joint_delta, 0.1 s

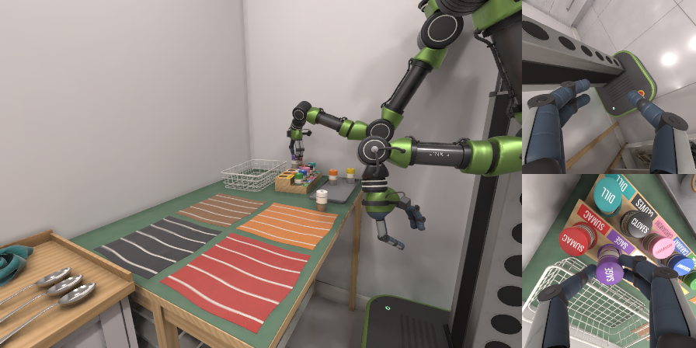R joints -2 19 93 -28 -83 -137, 623 -256 903, 0 0 -100, -71 71 0, 30, tips 0 -25 145, 12 21 146, -12 23 147. L joints 7 -34 127 -15 -98 -150, 148 239 808, -60 -22 -77, 51 64 -58, 53, tips 0 35 146, 12 -34 146, -12 -34 146. Torso joints 632. Base. Camera 217 912 1127, 45 -86 -25, -89 -45 -4

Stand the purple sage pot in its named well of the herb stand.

R500494487499517509485t500510497i500493498m500490497 L500500500500500500501t500500500i500500500m500500500
